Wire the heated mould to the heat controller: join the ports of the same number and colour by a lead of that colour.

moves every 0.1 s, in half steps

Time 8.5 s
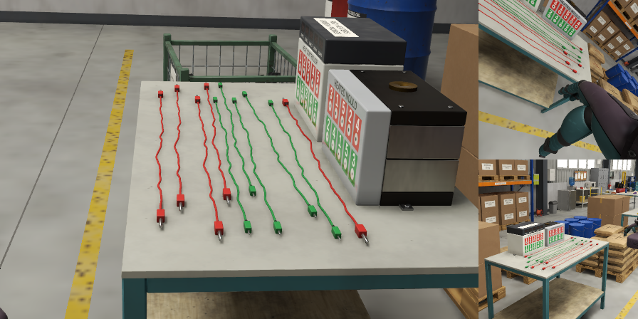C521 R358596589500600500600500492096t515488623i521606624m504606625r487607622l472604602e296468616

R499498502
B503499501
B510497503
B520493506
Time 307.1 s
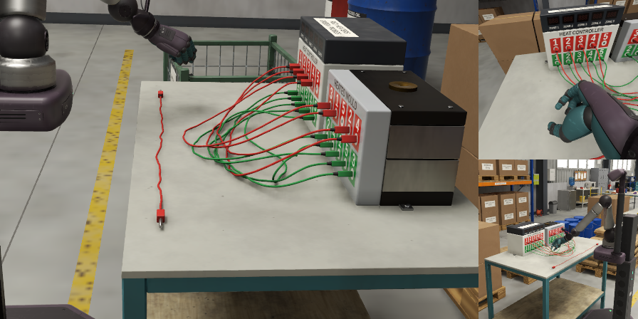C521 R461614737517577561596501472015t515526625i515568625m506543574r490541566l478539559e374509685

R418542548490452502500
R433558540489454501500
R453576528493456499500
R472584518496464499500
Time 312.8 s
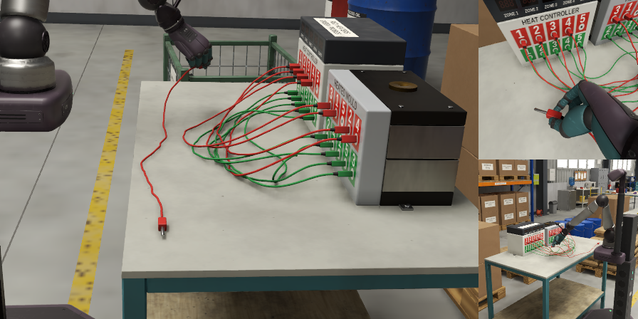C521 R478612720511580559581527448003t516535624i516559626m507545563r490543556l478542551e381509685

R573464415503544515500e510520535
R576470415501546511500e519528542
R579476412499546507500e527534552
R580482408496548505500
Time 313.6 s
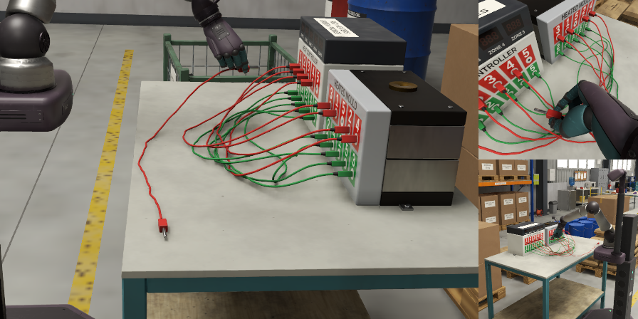C521 R506607691536582544542528414003t516535624i516559626m507545563r490543556l478542551e391521702

R580510413489544488500
R581512419489542488500
R581516435491538489500
R581520453491532489500
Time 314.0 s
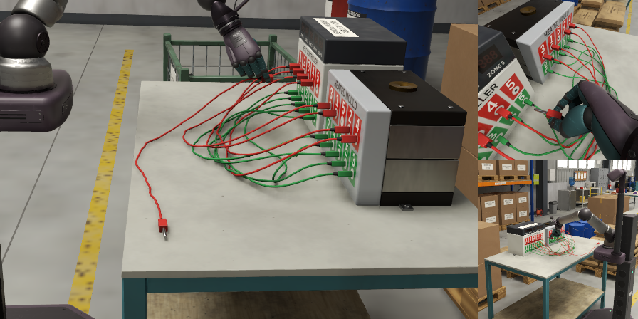C521 R520609679550582529522520405003t516535624i516559626m507545563r490543556l478542551e402535711

R579522475494524492500
R573522491495518496500
R564522501498512499500
R553520505498508499500
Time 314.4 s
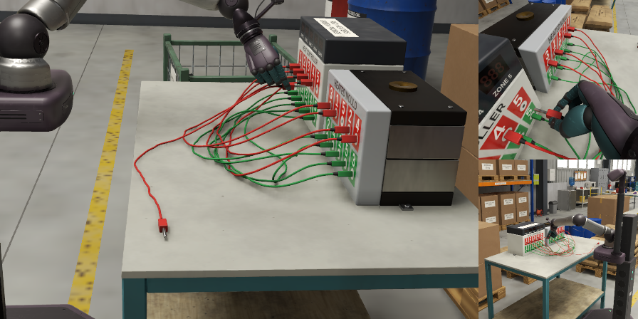C521 R533613677554581521513517402003t516535624i516559626m507545563r490543556l478542551e414547714

R536512504
hold
hold
hold
hold
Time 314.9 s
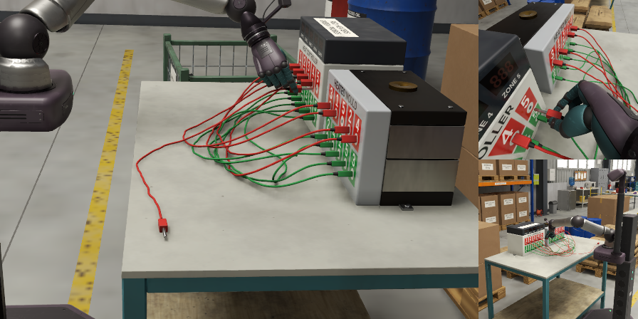C521 R536615678555581520512517402003t516535624i516559626m507545563r490543556l478542551e418551714

R501498498500502503500
R504496498500504506500
R508496499
R513496500
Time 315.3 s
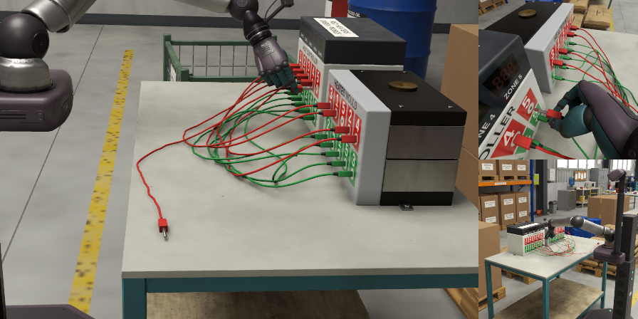C521 R537614678554582520510517402003t516535624i516559626m507545563r490543556l478542551e419552714

R513498500
R513498500
R517498499
R520498498
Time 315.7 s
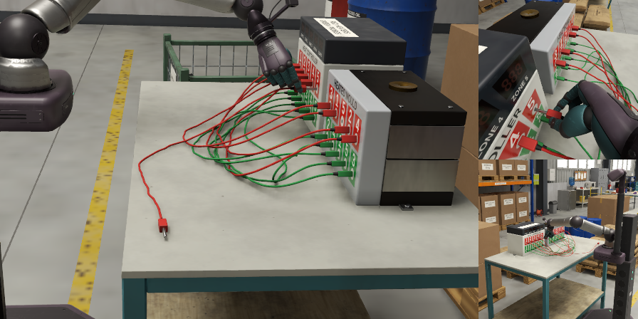C521 R539614678553582519509517402003t516535624i516559626m507545563r490543556l478542551e421553713

Rt502512497
hold
hold
hold
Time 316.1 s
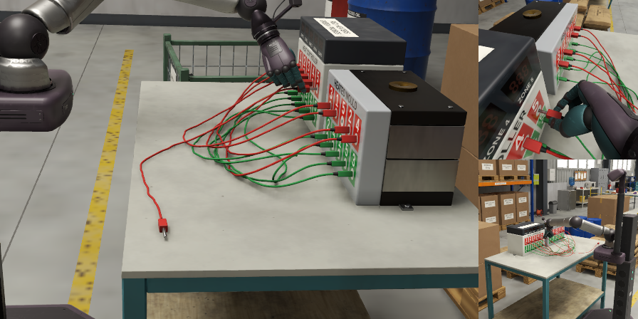C521 R541614678553582519509517402003t517534625i516559626m507545563r490543556l478542551e423553712

hold
R510498501t503516495i503484494
R517496504t503521492i504479491
R523496506t504524490i505476489
R526496509t504528488i505473487
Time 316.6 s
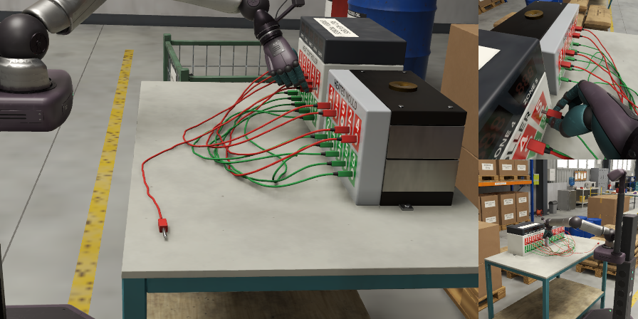C521 R543614679553583519509517402002t516535625i516559626m507545563r490543556l478542551e425554711

R526496509t505530486i506469484
R532496509t506532484i507466481
R535496508t507533484i508464480
R532496509
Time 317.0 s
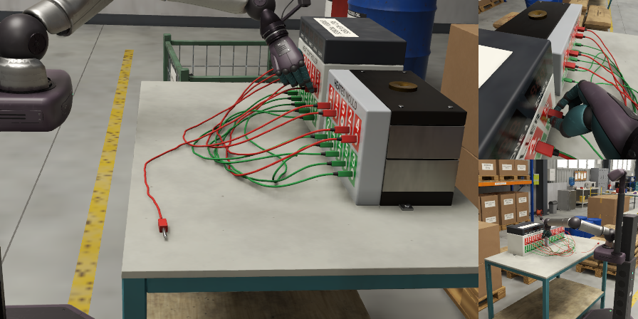C521 R547614679553583519508517402001t515537624i516560626m507545563r490543556l478542551e428556710

R528496508t505534483i507465481
R523498506
R512500502
R501502498
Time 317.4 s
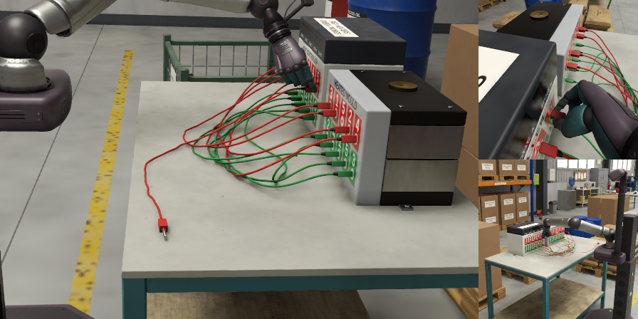C521 R548614680553583519508517402000t509538623i515561626m507545563r490543556l478542551e429557709

R500502497
hold
hold
hold
Rt506526488i505472487
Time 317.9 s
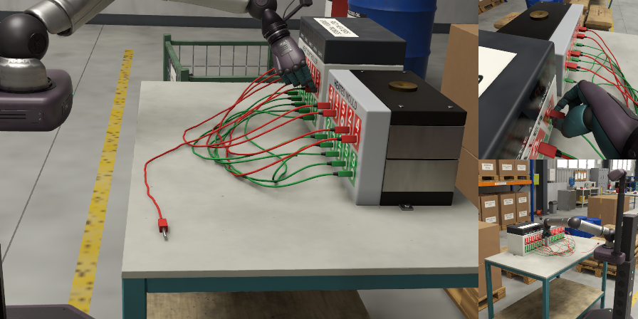C521 R547614679553583519509517402001t511537624i516560626m507545563r490543556l478542551e429556710

Rt502509497i502490497
Rt500499500i500501500
Rt500497500i499503500
Rt501496500i499505500
Rt503490500i499508499m500499505r500500503l500499501
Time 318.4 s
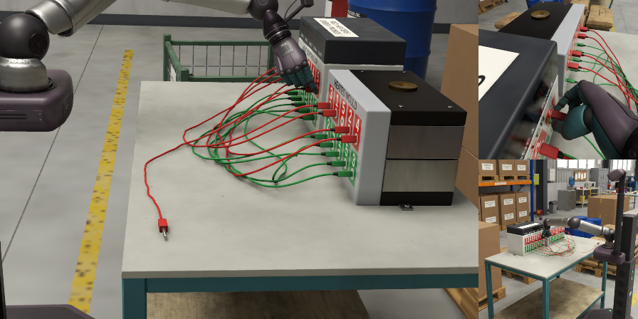C521 R548614679553582519509517402007t511533624i515564626m507545563r490543556l478542551e429556709

Rt505490500i500508499m500499504r500499504l501498505
Rt504494501i500503500m500499508r500498507l500499504
Rt502499500i500499500m500500504r500499504l500499503
Rm500500506r500501503l500500502
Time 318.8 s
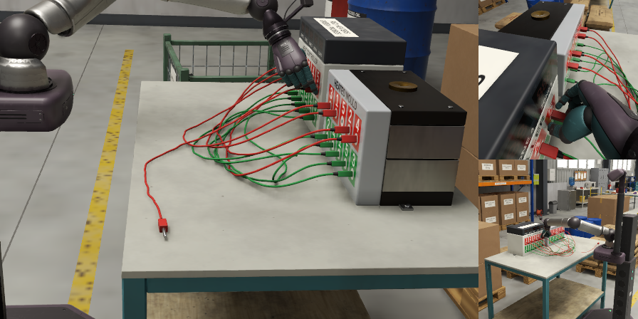C521 R548614679553582519509517402016t515525624i515569625m507544570r490541562l478540555e429556709

R494496498t500501500m500499503r500500502
R478482492m500500502r500500502l501500502
R456466487m500500502e466474513
R430448483497496503500r500500502l500500502
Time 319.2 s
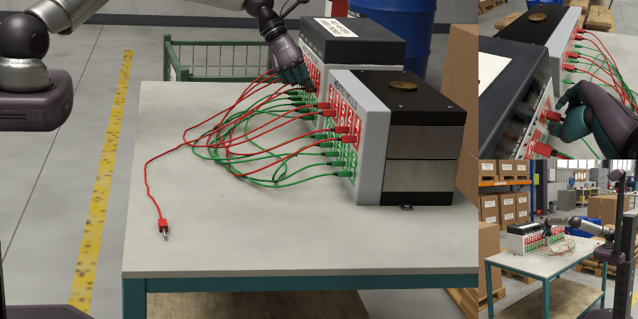C521 R544611678553582520510517402015t515526624i515568625m507543573r490541564l479540558e426554710

R410440479493490505500r500499501
R398438466487482510500r500499501
R391444450482476516500r500499501
R400462424480470520500l501499501
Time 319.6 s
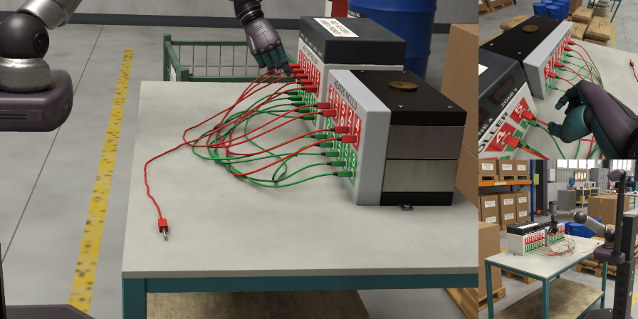C521 R528601673546587518519510402015t515526624i515568625m507543574r490540566l478540559e413542712

R413480401479466525500
R430498381481464526500
R440510372483462527500
R444516367485460527500
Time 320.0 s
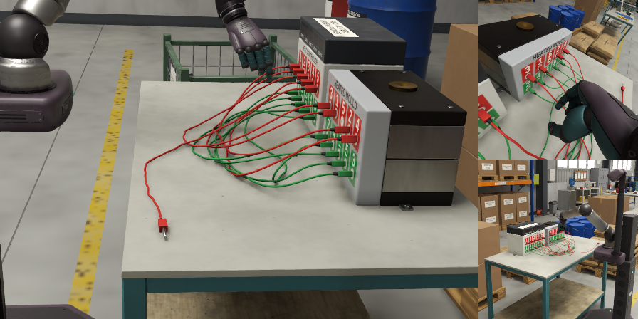C521 R516601653529594517538504408015t515526624i515568625m507543574r490540566l479539560e408528702

R447516364487458525500
R447516364489458522500
R447516364489458519500
R444516364487458515500
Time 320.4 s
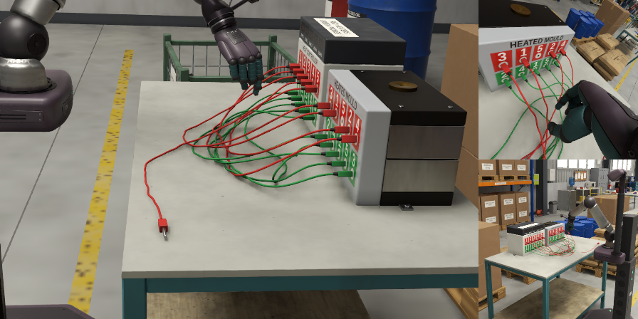C521 R507605631513598515558505419015t515526624i515568625m507543574r490540566l479539560e411515683

R444516367485456511500
R443516369481456507500
R445516373478458505500
R448514381475462502500
